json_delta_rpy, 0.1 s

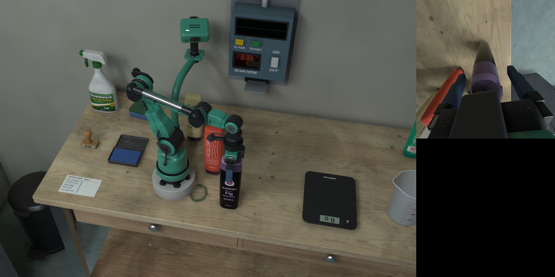R 199 -50 180, 0 0 -100, 0 -100 0, 76. Camera 310 -984 1215, -14 70 -70, 98 20 0

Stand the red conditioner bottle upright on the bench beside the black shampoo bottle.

{}
